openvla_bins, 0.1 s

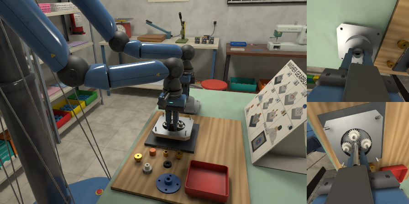R 73 87 823, 3 90 44, 96 10 -27, 16. L 164 -28 1089, 3 90 44, -34 43 -84, 34. Base. Camera 1367, -3 -90 -44

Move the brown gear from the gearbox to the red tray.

128 116 122 128 128 128 0 128 128 128 128 128 128 64 128 128 128
